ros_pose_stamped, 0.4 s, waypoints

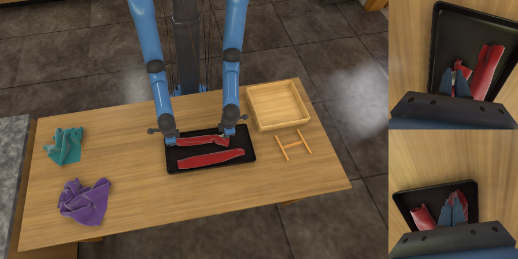R 562 -197 59, 0 0 -100, -100 2 0, 7. L 572 86 62, 0 0 -100, 100 -1 0, 13. Base. Camera 1028 -145 1121, -44 6 -90, 18 98 -2
right_pose: {position: {x: 0.5620, y: -0.1969, z: 0.0591}, orientation: {x: 0.701, y: -0.713, z: 0.000, w: 0.001}}
right_gripper: {position: 0.0067}
left_pose: {position: {x: 0.5722, y: 0.0860, z: 0.0616}, orientation: {x: 0.712, y: 0.702, z: 0.001, w: 0.000}}
left_gripper: {position: 0.0125}
base: {forward: 0.0000, left: 0.0000, turn_left: 0.000}

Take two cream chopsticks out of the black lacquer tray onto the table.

right_pose: {position: {x: 0.5386, y: -0.2147, z: 0.0839}, orientation: {x: 0.701, y: -0.714, z: 0.000, w: 0.001}}
right_gripper: {position: 0.0074}
left_pose: {position: {x: 0.5475, y: 0.0679, z: 0.0859}, orientation: {x: 0.712, y: 0.702, z: -0.001, w: -0.001}}
left_gripper: {position: 0.0081}
base: {forward: 0.0000, left: 0.0002, turn_left: 0.000}
